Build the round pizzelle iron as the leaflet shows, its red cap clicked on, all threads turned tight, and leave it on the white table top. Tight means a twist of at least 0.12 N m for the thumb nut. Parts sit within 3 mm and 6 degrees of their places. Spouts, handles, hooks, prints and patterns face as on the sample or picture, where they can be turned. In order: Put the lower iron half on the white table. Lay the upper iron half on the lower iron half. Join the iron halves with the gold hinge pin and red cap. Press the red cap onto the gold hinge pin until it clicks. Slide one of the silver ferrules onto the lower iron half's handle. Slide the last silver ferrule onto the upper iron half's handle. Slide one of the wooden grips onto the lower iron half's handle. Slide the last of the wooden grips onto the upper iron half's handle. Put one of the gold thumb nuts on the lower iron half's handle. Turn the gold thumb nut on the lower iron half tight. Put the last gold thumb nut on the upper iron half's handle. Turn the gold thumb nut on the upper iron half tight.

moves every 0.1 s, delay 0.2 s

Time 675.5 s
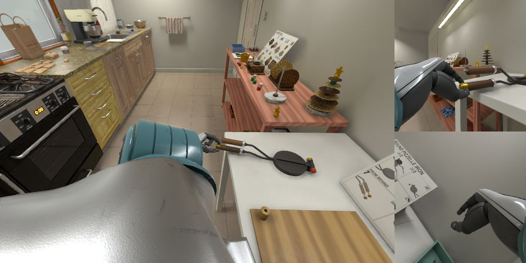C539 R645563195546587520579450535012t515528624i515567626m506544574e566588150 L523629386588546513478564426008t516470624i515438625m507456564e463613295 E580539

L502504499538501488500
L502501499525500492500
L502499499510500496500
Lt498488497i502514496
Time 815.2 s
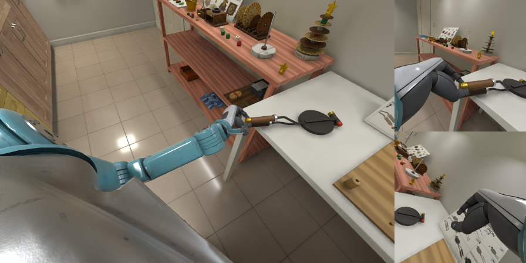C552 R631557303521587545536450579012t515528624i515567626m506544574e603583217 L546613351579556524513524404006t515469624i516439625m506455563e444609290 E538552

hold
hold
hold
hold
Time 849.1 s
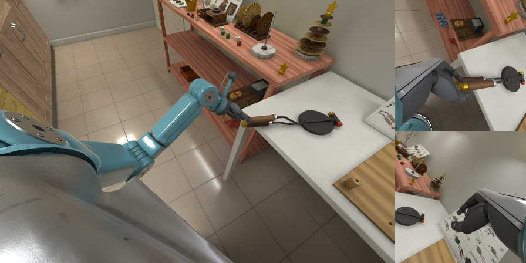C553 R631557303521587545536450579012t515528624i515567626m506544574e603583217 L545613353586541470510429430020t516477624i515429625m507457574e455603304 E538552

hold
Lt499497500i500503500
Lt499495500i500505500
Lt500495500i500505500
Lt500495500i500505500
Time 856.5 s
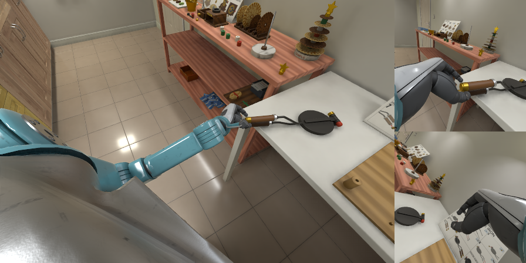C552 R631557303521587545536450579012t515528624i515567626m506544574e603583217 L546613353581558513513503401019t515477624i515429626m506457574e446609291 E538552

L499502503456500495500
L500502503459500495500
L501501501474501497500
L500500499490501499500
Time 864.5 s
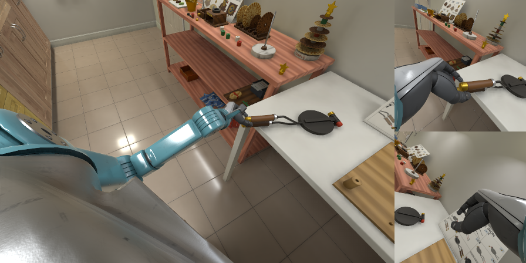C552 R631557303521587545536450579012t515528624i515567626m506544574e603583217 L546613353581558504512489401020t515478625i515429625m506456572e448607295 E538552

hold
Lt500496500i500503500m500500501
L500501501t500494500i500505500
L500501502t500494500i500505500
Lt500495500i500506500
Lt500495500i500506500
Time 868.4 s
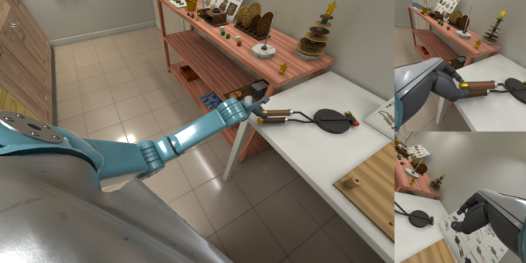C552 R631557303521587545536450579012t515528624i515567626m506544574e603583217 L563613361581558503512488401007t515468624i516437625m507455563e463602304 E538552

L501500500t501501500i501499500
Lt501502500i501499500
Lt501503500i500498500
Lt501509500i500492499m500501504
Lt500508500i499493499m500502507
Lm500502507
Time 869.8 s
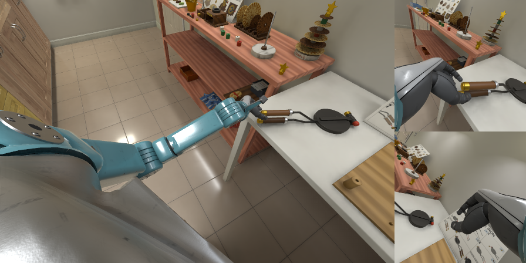C552 R631557303521587545536450579012t515528624i515567626m506544574e603583217 L560612361581558504512489401023t515479624i515427625m507456574e462603304 E538552

L462491496e463500500
L462490496e463498500
L464490496e466497499
L474493498e474497499
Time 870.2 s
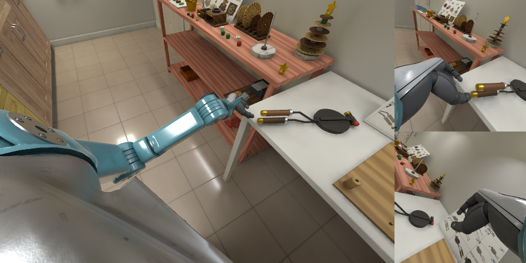C552 R631557303521587545536450579012t515528624i515567626m506544574e603583217 L546609360581558504513489401023t515479624i515427625m507456574e449604304 E538552

L488497499e488498500
Le497499500
hold
hold
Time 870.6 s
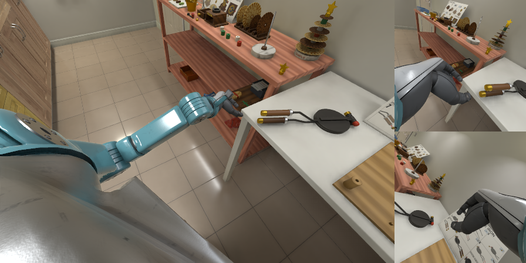C552 R631557303521587545536450579012t515528624i515567626m506544574e603583217 L537606359581558504512489401023t515479624i515427625m507456574e439602303 E538552

hold
hold
hold
L500500501
hold
hold
hold
L500501500
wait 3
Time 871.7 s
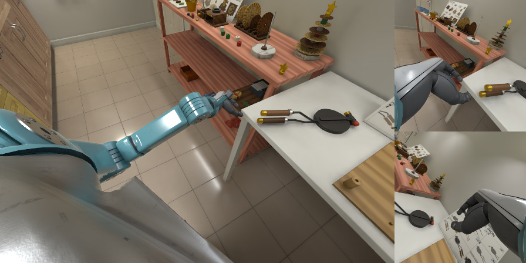C552 R631558303521587545536450579012t515528624i515567626m506544574e603583217 L537606359581558504512489401023t515479624i515427625m507456574e439602303 E538552

hold
hold
hold
hold
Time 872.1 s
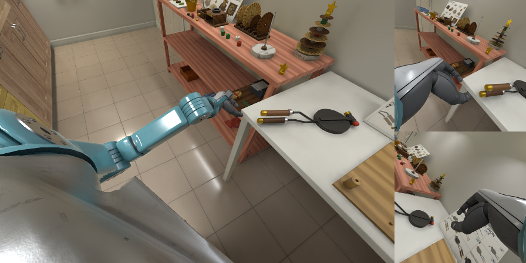C552 R631558303521587545536450579012t515528624i515567626m506544574e603583217 L537606359581558504512489401023t515479624i515427625m507456574e439602303 E538552

hold
hold
hold
hold
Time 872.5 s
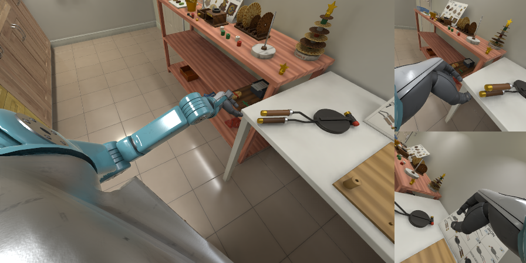C552 R631558303521587545536450579012t515528624i515567626m506544574e603583217 L537606359581558504512489401023t515479624i515427625m507456574e439602303 E538552

done
